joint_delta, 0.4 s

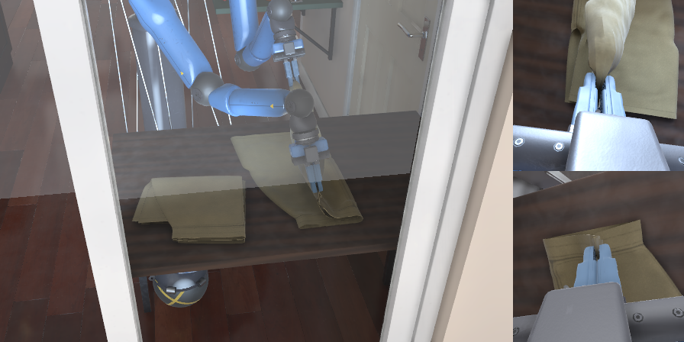R joints -3 38 69 -10 -83 45, 736 -224 107, 41 -15 -90, -64 -75 -17, 5. L joints -22 5 140 4 -111 -18, 450 48 214, 50 -28 -82, -65 -75 -14, 9. Torso joints 630. Base. Camera 1423 -1279 1037, -53 62 -58, 76 65 0

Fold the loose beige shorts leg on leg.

R480529460487515524495 L538513499523494477497 B500500500
